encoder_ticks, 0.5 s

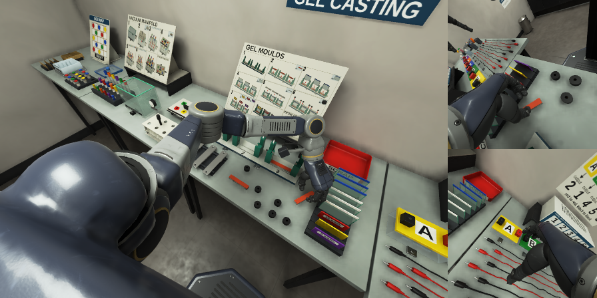R joints 81 66 -63 111 62 -87 17, 452 -360 203, 0 0 -100, 100 0 0, 96, tips 15 -12 123, 21 106 124, 4 106 125, -13 107 122, -28 104 102. L joints 15 76 -92 58 116 -74 -82, 496 -4 60, -1 1 -100, 45 89 1, 24, tips 15 -27 124, 24 -66 125, 7 -66 125, -10 -40 66, -21 -39 59. Torso joints 559. Base. Head 37 49. Camera 96 46 618, 52 40 -75, 60 -80 0
2964,2795,1327,3315,2749,1060,2242,96,15,-12,123,21,106,124,4,106,125,-13,107,122,-28,104,102,2223,2918,1005,2704,3369,1208,1117,24,15,-27,124,24,-66,125,7,-66,125,-10,-40,66,-21,-39,59,559,0,0,2048,2470,2602

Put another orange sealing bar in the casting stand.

2964,2795,1327,3314,2749,1060,2242,96,15,-12,123,21,106,124,4,106,125,-13,107,122,-28,104,102,2226,2892,1005,2695,3354,1232,1103,24,15,-27,124,23,-66,125,7,-66,125,-10,-40,66,-21,-39,59,559,0,0,2048,2470,2602
